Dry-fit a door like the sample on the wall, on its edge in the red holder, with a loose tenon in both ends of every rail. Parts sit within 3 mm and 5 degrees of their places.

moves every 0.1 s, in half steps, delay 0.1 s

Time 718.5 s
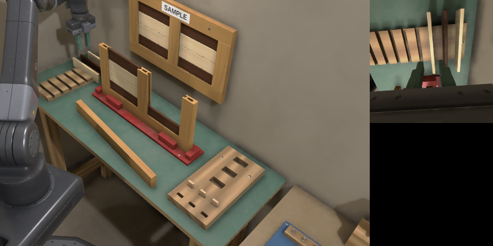C542 R416716589500600499567500574028e403618505

R496578501
R500554500
R502526498
hold
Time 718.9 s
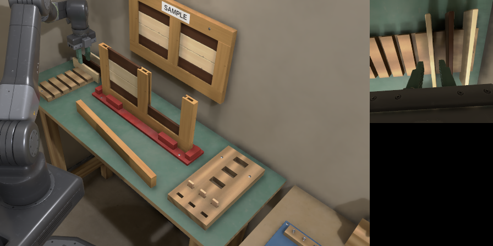C542 R415731590500600500568500574028e402627511

hold
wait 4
R503498496
hold
hold
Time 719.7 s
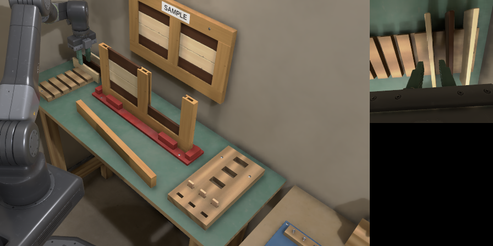C542 R415731590500600500567500574028e402626511

hold
R502516498
R502534498
R502540498
R500532498500500500472
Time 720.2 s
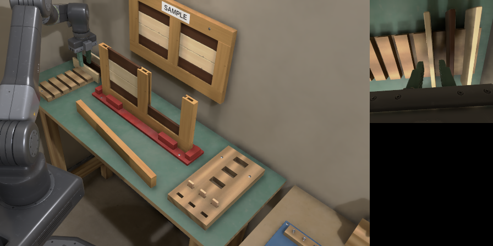C542 R415736590500600500567500574028e402630513

R500518498
R500506498
hold
hold
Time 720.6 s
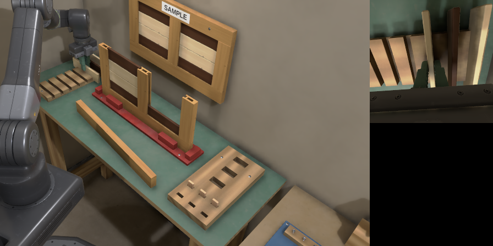C542 R415740590500600499567500574009e402631513

hold
hold
R500480498
R500460498
R503436496
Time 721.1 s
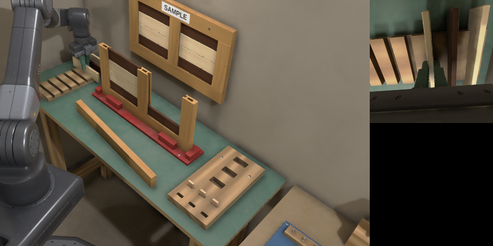C542 R415736590500600500567500574009e402629512

R503418496
R503400496
R505390495
R508386491
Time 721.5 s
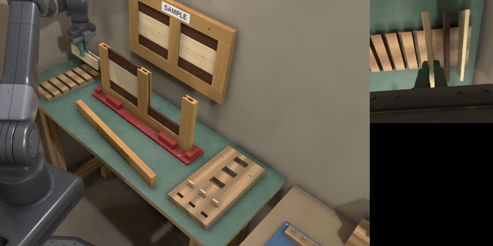C542 R416716590500600500567500574009e403620506

R510386487
R513388484
R517388481
R524392476
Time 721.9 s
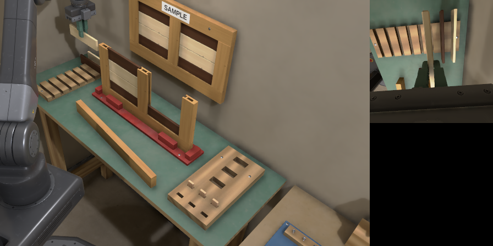C542 R418692587500600500568500574009e404611498

R529396470
R539402460
R549412449
R561436435
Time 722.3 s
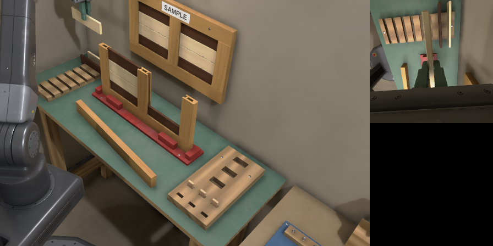C542 R426672579500600500567500574009e408602489

R571458427
R578482422
R580496420
R580504418500500500500
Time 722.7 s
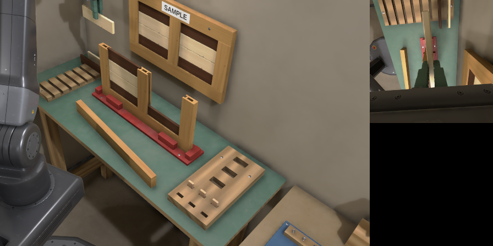C542 R442667563500600500568500574009e414594476

R578504418
R578506418
R578506418
R578504420
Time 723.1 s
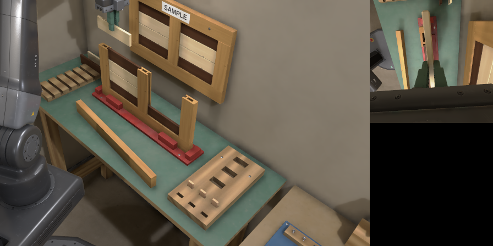C542 R459669546500600500567500574009e419588465

R578504420
R578504418
R578504418
R578504420
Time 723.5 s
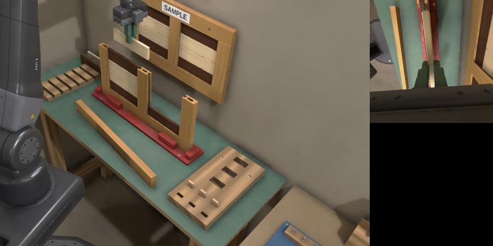C542 R476670529500600500567500574009e424586457

R578506420
R576508419
R576510419
R574514421
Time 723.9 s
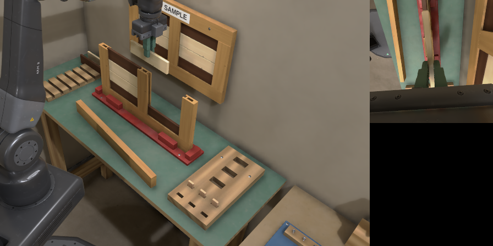C542 R493672512500600500567500574009e429585451

R569522426
R552528446
R532530467
R513518484
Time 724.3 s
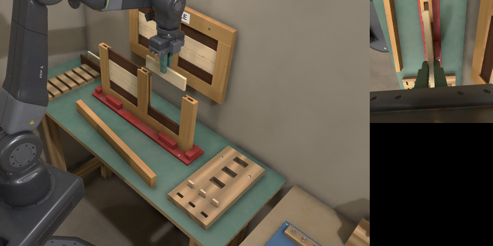C542 R505678500500600500567500574009e434586450

hold
R496498499
hold
R498498500
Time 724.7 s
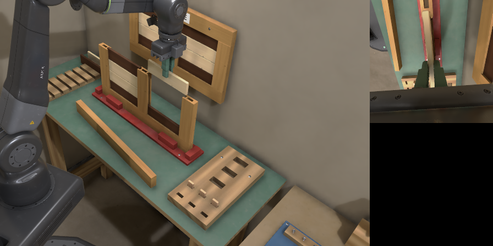C542 R505679500500600500567500574009e435586450

hold
R496498499
hold
hold
R498498500
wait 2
R496504499
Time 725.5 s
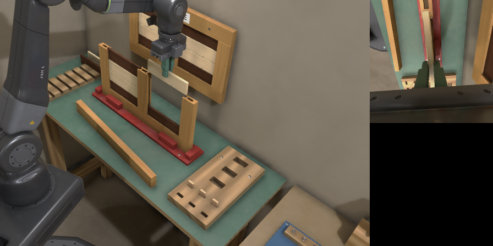C542 R505679500500600500567500574009e435586450

R496508499
R498512500
R498514498
R498520498
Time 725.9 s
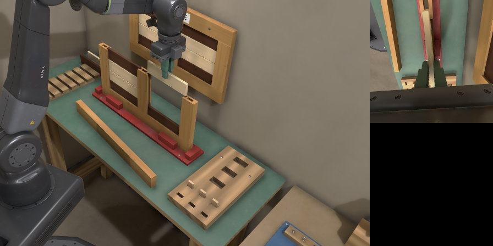C542 R505681500500600500567500574009e435586451

R496530497
R496548499
R498564500
R498572500
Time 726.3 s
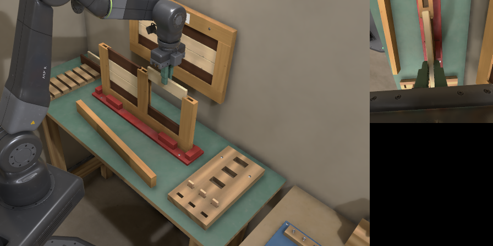C542 R505689500500600500567500574009e438588454

R498574498
R498574498
R498574498
R498562500
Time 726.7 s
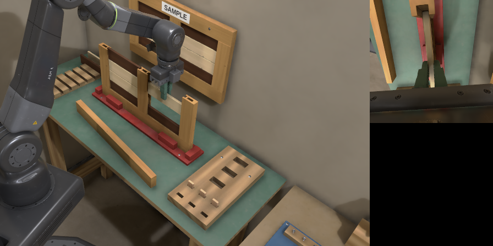C542 R505706500500600500567500574009e444592460

R498546500
R498528498
R496516497
R498506498
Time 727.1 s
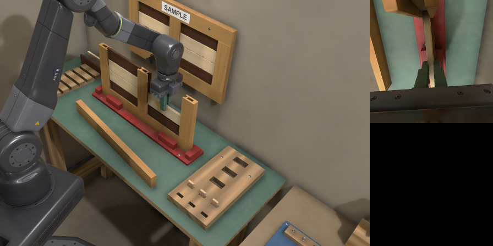C542 R505715500500600500567500574009e447595463

hold
hold
R498500500502500500519
hold
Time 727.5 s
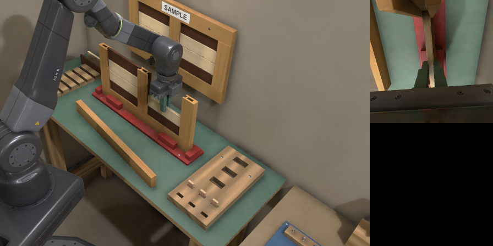C542 R505715500500600500567500574009e447595463

hold
hold
hold
R498498498
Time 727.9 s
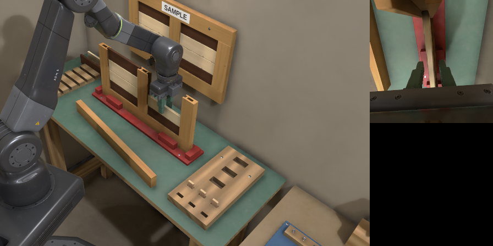C542 R505716500500600500567500574028e447595463

hold
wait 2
R496472499
R496444499
R490418500
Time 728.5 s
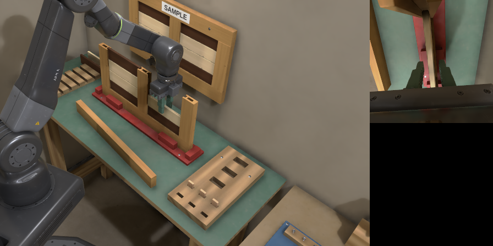C542 R505712500500600500567500574028e444593460

R482404501
R464398506
R448404510
R428422517
